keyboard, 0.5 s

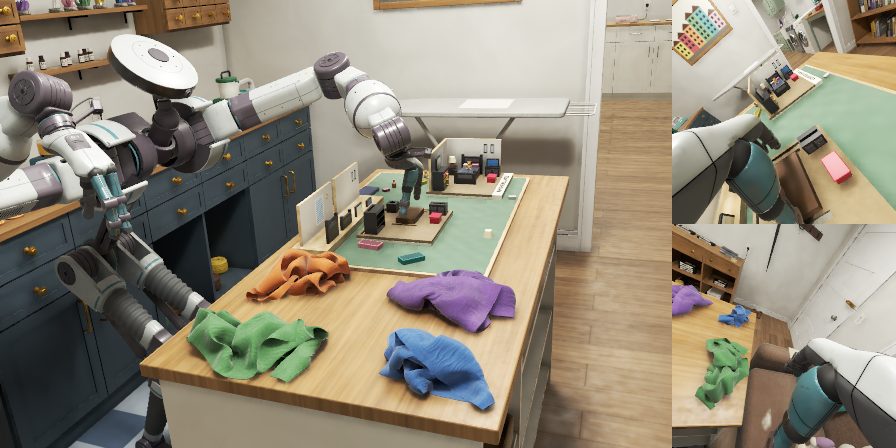R -455 370 1138, 1 100 0, 68 -1 -73, 119, tips 21 -14 152, 30 130 154, 6 130 155. L 170 596 1787, -5 100 4, -38 2 -92, 84, tips 22 14 152, 22 -128 153, 9 -54 94. Base. Camera 670, -2 34 94, 100 7 0

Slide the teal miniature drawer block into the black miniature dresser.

L> a12 r1 s74 k2 e13 l3 x23 thumb 0 -17 1 index 0 16 2
